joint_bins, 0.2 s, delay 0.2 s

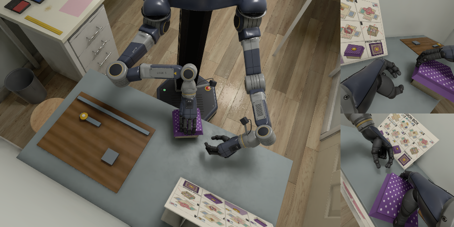R joints 31 79 -87 112 38 -89 84, 489 -65 79, 10 5 -99, 99 -8 9, 96, tips -7 -17 116, 22 111 118, 3 112 120, -14 113 115, -31 112 97. L joints 8 59 -22 44 74 -87 -16, 589 15 63, -49 -51 -70, -72 69 0, 28, tips 15 -26 124, 24 -69 125, 6 -68 125, -10 -40 66, -21 -39 60. Torso joints 475. Base. Camera 901 -193 1020, -43 3 -90, 5 100 1

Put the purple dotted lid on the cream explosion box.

126 127 126 124 128 127 127 255 128 128 128 128 128 128 128 128 128 128 128 128 128 128 128 128 128 128 128 128 128 128 74 128 128 128 128 128 128 128 128 128 128 128 128 128 128 128 128 128 128 128
